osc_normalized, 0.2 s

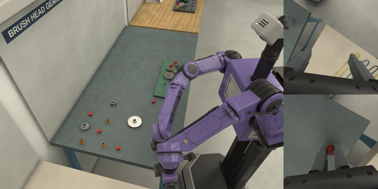R 502 138 35, 1 0 -100, -29 96 0, 21. L 515 366 240, 0 0 -100, -7 100 0, 94. Base. Camera 618 713 1063, -4 -70 -71, -100 6 -1

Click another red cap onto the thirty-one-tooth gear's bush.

[-0.045, -0.183, 0.194, 0.000, 0.000, 0.000, 1.00, 0.000, 0.000, 0.000, 0.000, 0.000, 0.000, -1.00, 0.000, 0.000, 0.000]
